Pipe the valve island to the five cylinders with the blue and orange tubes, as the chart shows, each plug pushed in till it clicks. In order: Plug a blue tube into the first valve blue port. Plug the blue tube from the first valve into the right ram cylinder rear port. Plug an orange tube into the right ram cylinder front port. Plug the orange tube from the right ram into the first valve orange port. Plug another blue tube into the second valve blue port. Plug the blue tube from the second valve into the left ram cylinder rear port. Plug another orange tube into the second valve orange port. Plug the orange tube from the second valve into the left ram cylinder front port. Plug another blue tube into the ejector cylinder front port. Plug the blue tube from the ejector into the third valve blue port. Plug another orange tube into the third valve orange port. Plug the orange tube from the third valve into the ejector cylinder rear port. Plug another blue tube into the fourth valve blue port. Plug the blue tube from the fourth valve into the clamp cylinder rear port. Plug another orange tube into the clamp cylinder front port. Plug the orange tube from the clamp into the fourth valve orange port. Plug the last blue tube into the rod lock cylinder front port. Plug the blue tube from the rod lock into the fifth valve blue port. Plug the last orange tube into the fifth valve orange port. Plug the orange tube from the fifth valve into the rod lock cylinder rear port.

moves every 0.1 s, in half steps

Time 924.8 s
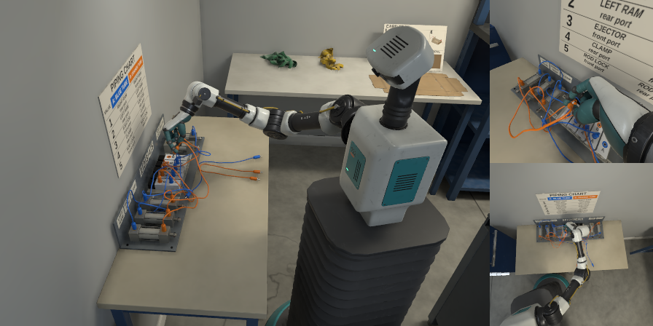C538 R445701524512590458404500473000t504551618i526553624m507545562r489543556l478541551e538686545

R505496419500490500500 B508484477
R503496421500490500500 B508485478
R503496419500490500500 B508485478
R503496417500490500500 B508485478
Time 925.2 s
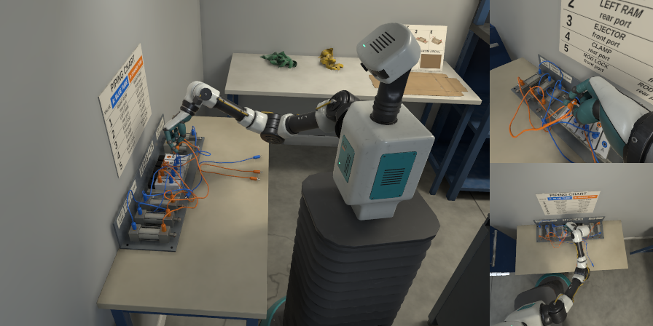C538 R446701525512590458404500472000t504551618i526553624m507545562r489543556l478541551e535691546

R503496421500490500500 B507485478
R504496425500492500500 B507486479
R504496427500492500500 B507487479
R504496429500492500500 B507487480
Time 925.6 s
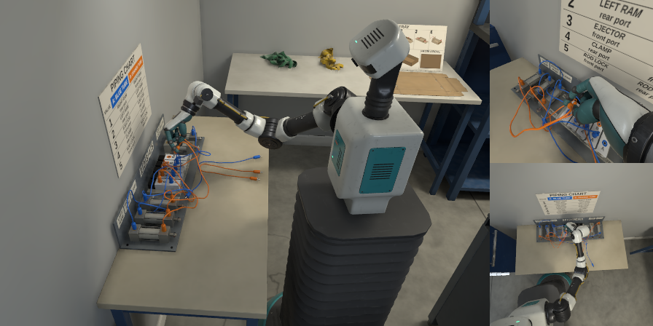C538 R446701525512590458404500473000t504551618i526553624m507545562r489543556l478541551e533696546

R500496432500492500500 B507487482
R503496435500492500500 B507488482
R502496441500492500500 B506489483
R502496445500494500500 B505490485
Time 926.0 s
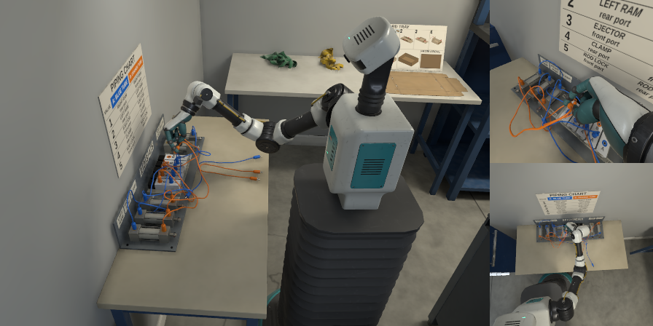C538 R446701525512590457404500473000t504551618i526553624m507545562r489543556l478541551e531700544

R502494447500494502500 B505490486
R503496451500494500500 B505491487
R503496457500494500500 B504492488
R502498464 B503493490
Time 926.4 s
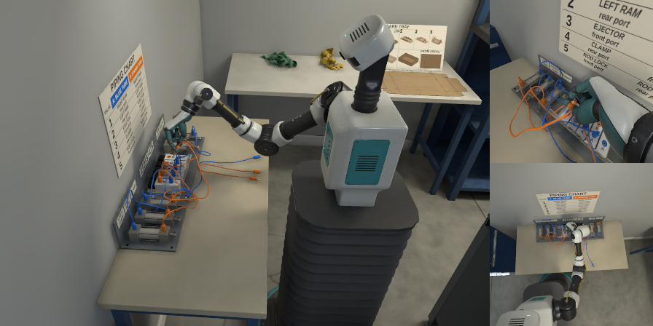C538 R446701525512590457404500473000t504551618i526553624m507545562r489543556l478541551e529701542

R502496468 B503494492
R503496473500498500500 B503496493
R502496478500496500500 B502497495
R500496484 B501497496
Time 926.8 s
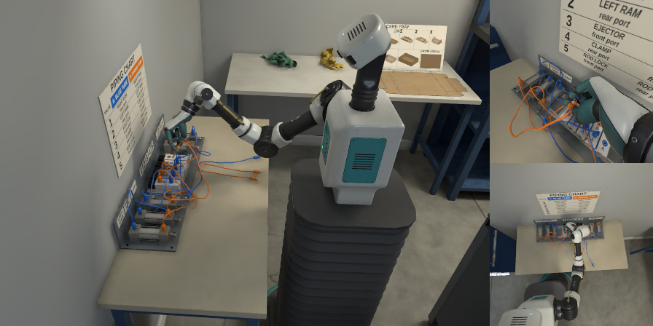C538 R446701524512590457404500473000t504551618i526553624m507545562r489543556l478541551e529702541

R501496490
hold
hold
hold
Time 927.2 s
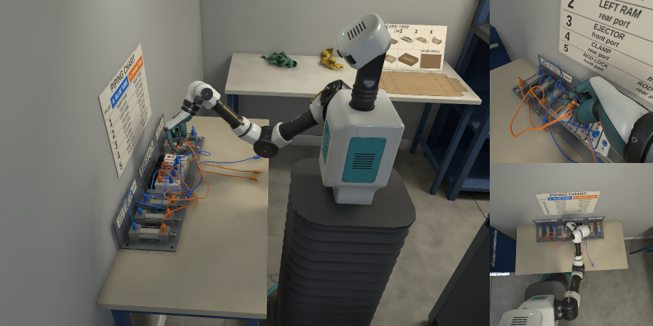C538 R446701525512590457404500473000t504551618i526553624m507545562r489543556l478541551e529702541

hold
R502498498
hold
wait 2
R501496506
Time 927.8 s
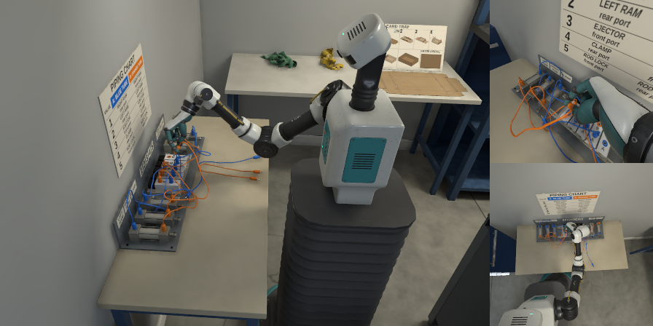C538 R446701525512590457404500473000t504551618i526553624m507545562r489543556l478541551e529702540

R500496516
R498494534
R495494549502500498500
R493496561505500491500
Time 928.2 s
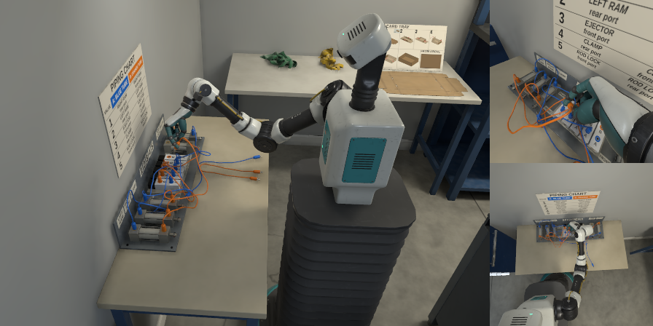C538 R445701533513590458404501473000t504551618i526553624m507545562r489543556l478541551e529700546

R489498564509500487500
R487498562512506483500
R488498556514512480500
R491500545514520480500
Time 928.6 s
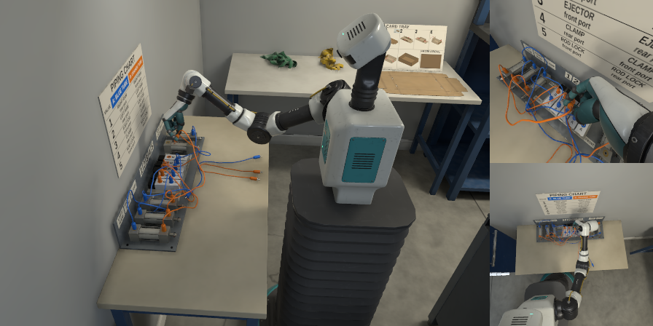C538 R443701545522590464404515479000t504551618i526553624m507545562r489543556l478541551e523692549

R492502537512526483500
R489504529508528483500
R489504523506530485500
R486506518506530485500
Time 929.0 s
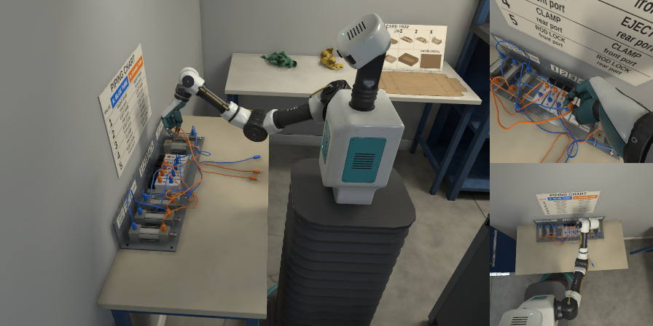C538 R440703552526589463404527499000t504551618i526553624m507545562r489543556l478541551e519689547

R485508514507530487500
R485510512505530487500
R485512508503530488500
R484512504503532488500
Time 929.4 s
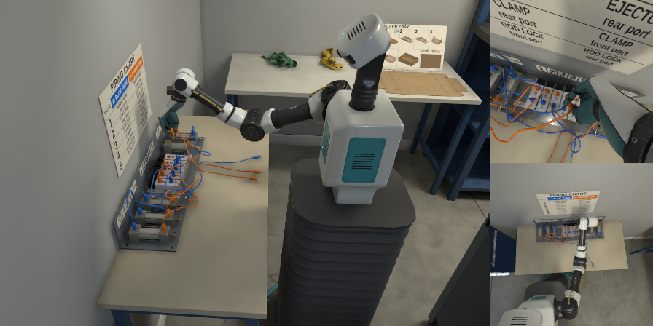C538 R437706554526588460409536519000t504551618i526553624m507545562r489543556l478541551e516686544

R484512500503532488500
R486514498501532490500
R486516498501530490500
R488516499499532490500
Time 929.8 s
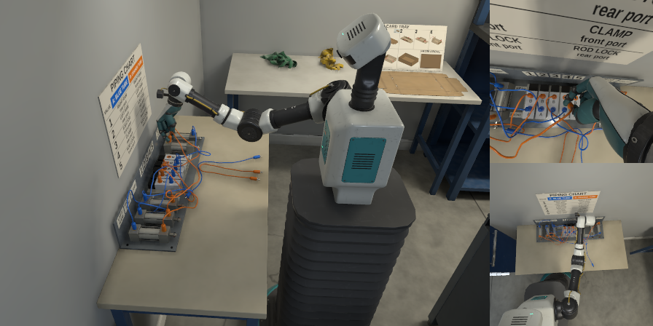C538 R433709554524586455418543539000t504551618i526553624m507545562r489543556l478541551e514684541

R488516497499532490500
R489518495499532490500
R489520495499532490500
R489522495497532490500
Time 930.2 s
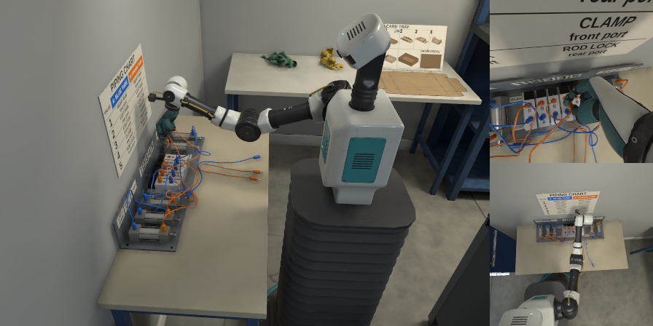C538 R431714554519584449432549555000t504551617i526553624m507545562r489543556l478541551e512682538

R489526495497532492500
R491534495497532494500
R494544497497530494500
R496546496498522496500
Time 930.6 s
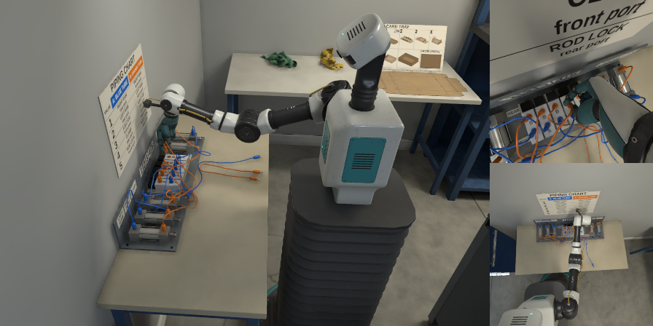C538 R428722553511582443447553566000t504552617i526553624m507545562r489543556l478541551e511682536

R498542496500512500500
R500532496
R502518496
R502506498
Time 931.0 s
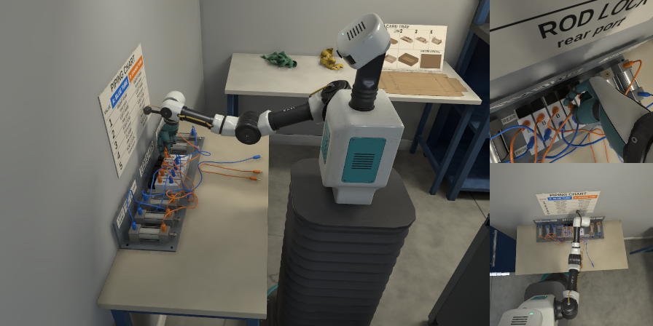C538 R427728553509582443449553568000t504552617i526553624m507545562r489543556l478541551e512683535

hold
hold
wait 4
R502494500
hold
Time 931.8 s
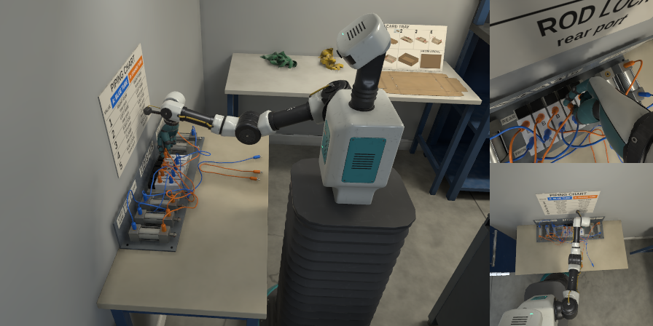C538 R427728553509582443449553568000t504552617i526553624m507545562r489543556l478541551e512683535

hold
hold
hold
R504500496504500500500
R504506496508500497500
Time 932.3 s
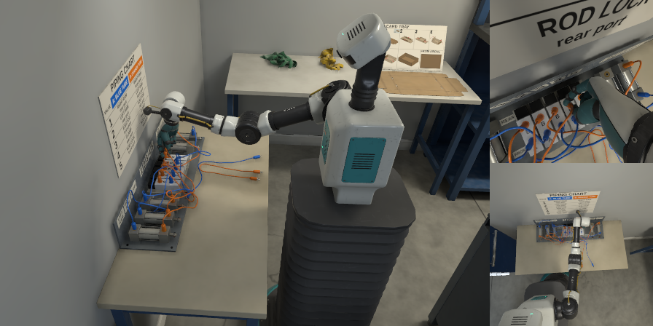C538 R427728553510582444449552569000t504552617i526553624m507545562r489543556l478541551e512683535

R506508495510500497500
R504506498508500499500
R504506498
R504508498
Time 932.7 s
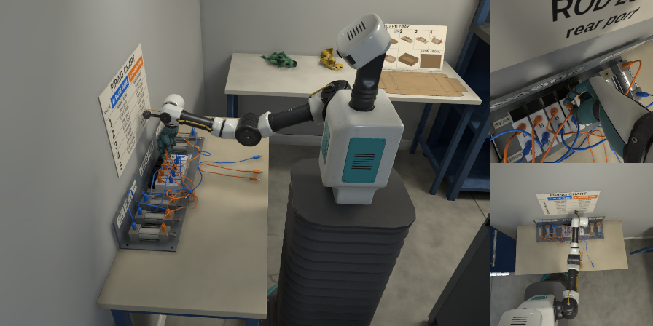C538 R428731553510585448450550571000t504552617i526553624m507545562r489543556l478541551e512684533

R504508498
R504508498
R504508498
R504512496
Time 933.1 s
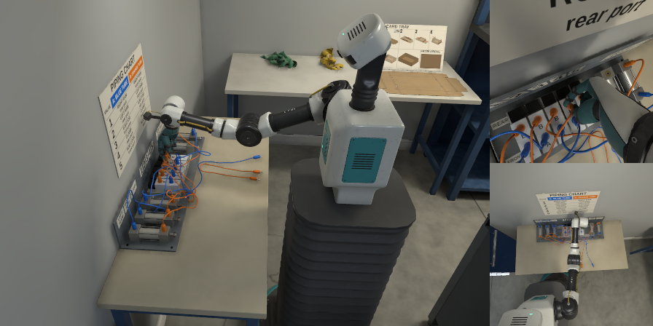C538 R428732553510585448450549571000t504552617i525550623m507545562r489543556l478541551e512684533

R502496498
hold
Rt513506499i495488494
hold
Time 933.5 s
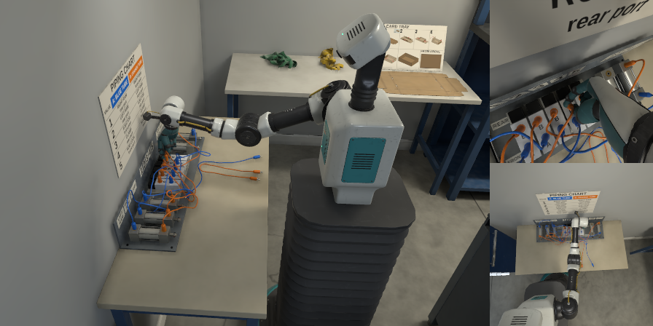C538 R427732553510585448450550571000t504553617i525550623m506545562r489543556l478541551e512684533

hold
hold
hold
hold
R502498498
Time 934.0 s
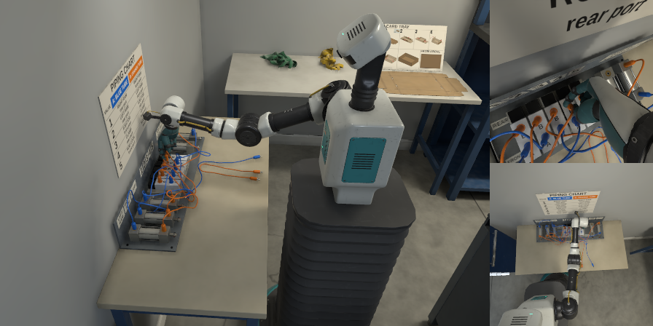C538 R428732553510585448450550571000t504554617i525550623m506545562r489543556l478541551e512684533

hold
R502498498
R502500498
hold
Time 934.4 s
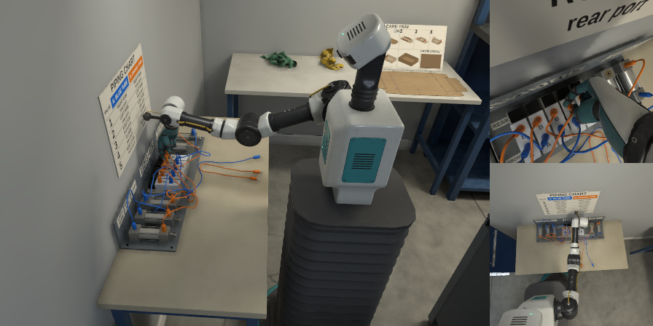C538 R427732553510585448450550571000t504554617i525549623m506545562r489543556l478541551e512684533

R504500498
R504500500
R504502500
R504502500
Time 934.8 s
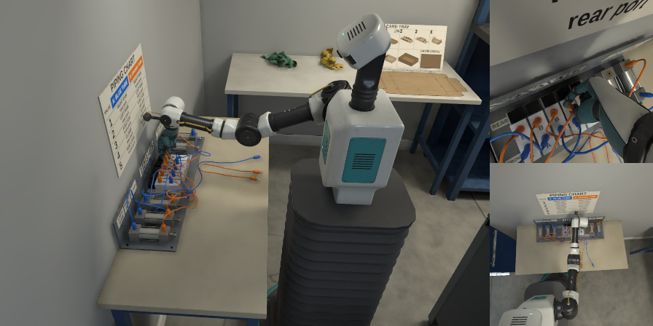C538 R427733553510585448450550571000t504554617i525549623m506545562r489543556l478541551e512684533

R504502498
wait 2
R504504498
R504508498
R504512498
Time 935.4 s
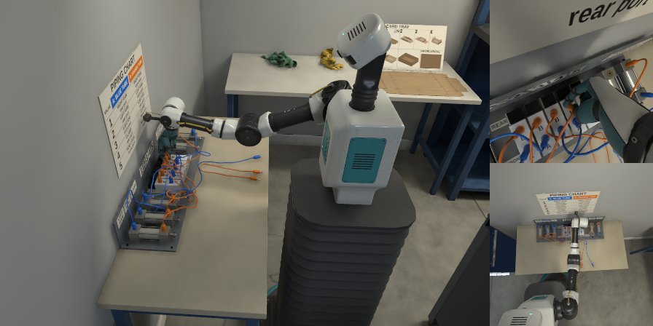C538 R427734553510585448450550571000t504554617i525549623m506545562r489543556l478541551e512684533

R504512498
R506512497
R506512497
R506512497
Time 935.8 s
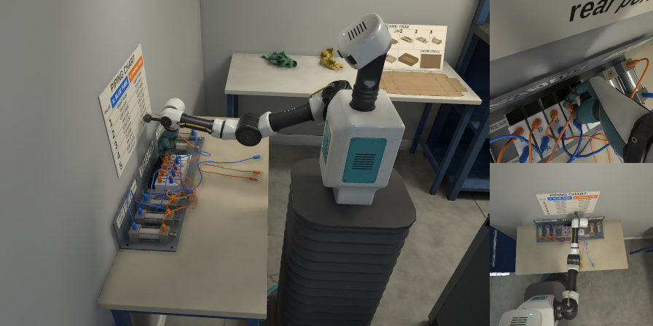C538 R427735553510585448449549571000t504554617i525548622m506545562r489543556l478541551e512684533

hold
hold
hold
hold
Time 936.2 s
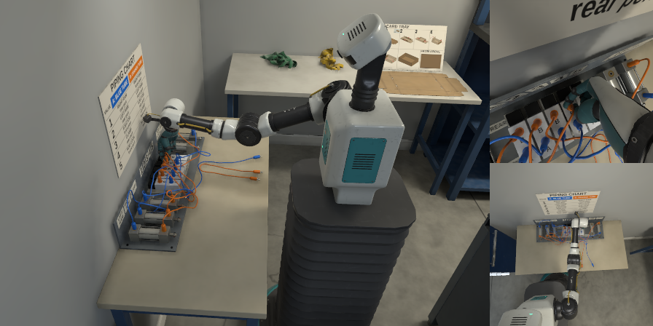C538 R427735553510585448449549571000t504554616i524547622m506545562r489543556l478541551e512684533

R508512497
R508516497
hold
hold
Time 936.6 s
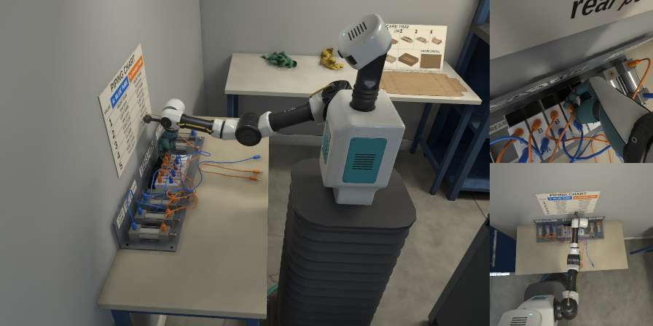C538 R427735553509585448449549571000t504554616i524546622m506546562r489543556l478541551e511684533

hold
hold
R508516497
R508520497
hold
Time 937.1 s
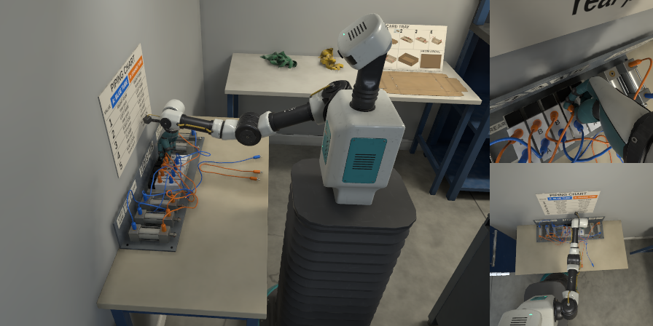C538 R427736553509585448449549571000t503554616i524546621m506546562r489543556l478541551e511683533

hold
hold
R506506497
R502500498500500500500t512506499
Rt511499502i495497498m500499503r500499502l500500501
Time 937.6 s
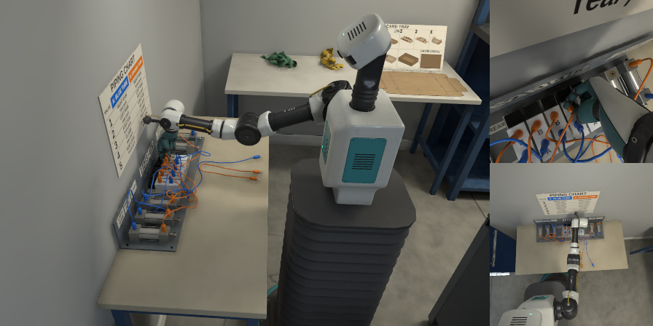C538 R426736553509585448449549571000t503554616i523546621m506546562r489543556l478541551e511683533

Rt510486506i494508502m500499504r501498506l501497503
Rt509477508i494517504m500498510l501498505
R508500501t512475508i496519504m500499507
Rt516475507i496518503m500500506r500500502l500500503
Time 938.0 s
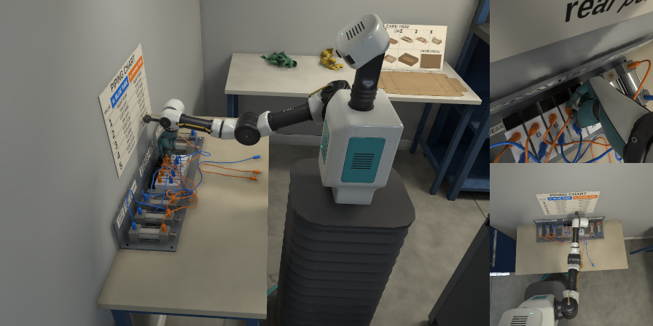C538 R426736554509585448449549571000t503537621i518554623m506544571r490541562l479539556e511683534

Rt516479505i496519503m500500504r500500502
Rt518488502i495518503m500500502l500500502
Rt511494501i494517503m500500501r500500502
R506506495t506498500i495517503r500500502l500500502
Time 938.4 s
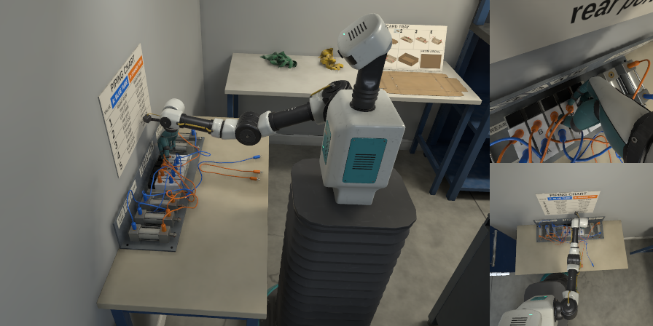C538 R426735553509585448449549571017t523520625i516560623m506544574r490541564l478539558e511683533

R506504495t501502500i495518503
Rt500503500i495519503r500500501
Rt498505500i495519503
Rt496505500i494520503
